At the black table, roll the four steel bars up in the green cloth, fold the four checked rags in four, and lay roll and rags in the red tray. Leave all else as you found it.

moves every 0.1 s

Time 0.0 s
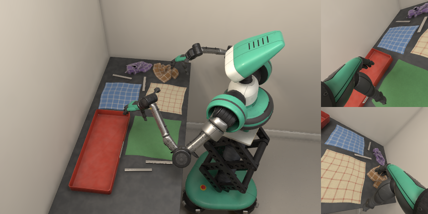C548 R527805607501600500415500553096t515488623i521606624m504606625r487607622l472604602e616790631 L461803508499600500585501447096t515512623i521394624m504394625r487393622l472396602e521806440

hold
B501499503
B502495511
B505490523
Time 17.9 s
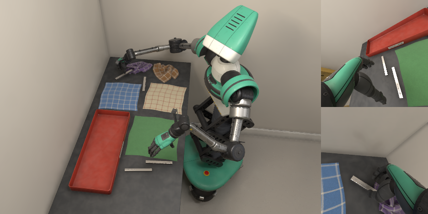C548 R426837646500600500435500576032t515523624i524570625m506571626r490540566l479539560e522792658 L496803451499600500597501525096t515512623i521394624m504394625r487393622l472396602e587806448

R501505500
R502510500
R502514501
R502516501
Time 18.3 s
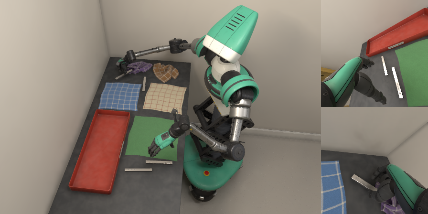C548 R426841646500600500435500576032t515523624i524570625m506571626r490540566l479539560e522793658 L496803451499600500597501525096t515512623i521394624m504394625r487393622l472396602e587806448

R501514501
R501511500
R501508500
R501505500
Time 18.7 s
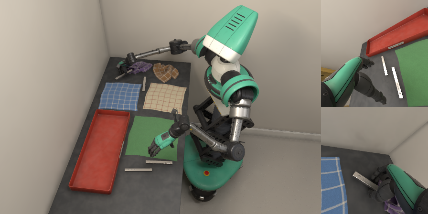C548 R427845646500600500435500576032t515523624i524570625m506571626r490540566l479539560e523795658 L496803451499600500597501525096t515512623i521394624m504394625r487393622l472396602e587806448

R500502500
R500501500
hold
hold
Rt500502500i500499500m500498500
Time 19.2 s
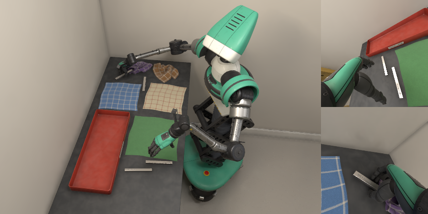C548 R427846646500600500435500576032t515523624i524570625m506571626r490540566l479539560e523795658 L496803451499600500597501525096t515512623i521394624m504394625r487393622l472396602e587806448

Rt500506500i500495500m500494500
hold
Rt500505500i500495500m500494500
Rt500505500i500495500m500494500
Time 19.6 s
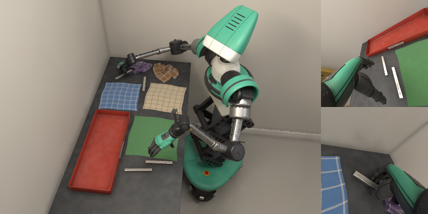C548 R427846646500600500435500576021t515529625i524565625m506564626r490540566l479539560e523795658 L496803451499600500597501525096t515512623i521394624m504394625r487393622l472396602e587806448

Ri500495500m500494500
Rt500505500i500495500m500494500
Rt500500499i500495500m500494500
Ri500495500m500499499
Rt500507498i499498499m500497498
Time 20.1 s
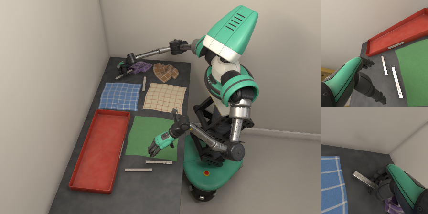C548 R426846646500600500435500576014t515529624i524558626m506558626r490540566l479539560e523795658 L496803451499600500597501525096t515512623i521394624m504394625r487393622l472396602e587806448

Rt501515497i499498499m500496498r500500497l500500498
Rt501519495i499495498m500493497
Rt501517495r500500497l501500497
Rt501515495i499493497r500500497
Rr500500497l501501497
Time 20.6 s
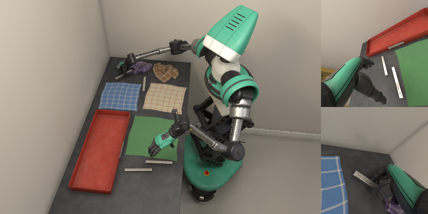C548 R427846646500600500435500576011t515533624i524559626m507558626r490540563l479539557e523795658 L496803451499600500597501525096t515512623i521394624m504394625r487393622l472396602e587806448

Rr500500497
hold
Rr500501497l500500498
R500499500
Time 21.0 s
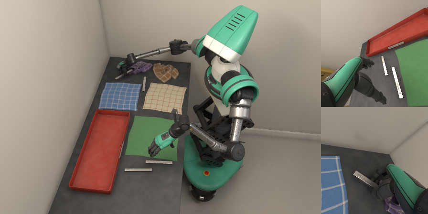C548 R427846646500600500435500576011t515532624i524559625m507558626r491540558l479540553e523795658 L496803451499600500597501525096t515512623i521394624m504394625r487393622l472396602e587806448

hold
R499498499r499501498l500501499
R498496498
R497494497e496496498
R495493496r500502499l500501499e494495496
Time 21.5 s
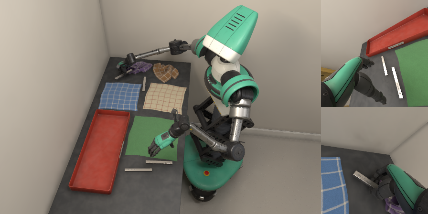C548 R426845646500600500435500576011t515532624i524559625m507558626r490541556l479541552e522795657 L496803451499600500597501525096t515512623i521394624m504394625r487393622l472396602e587806448

R494492495
R492490493
R492489492
R493487492
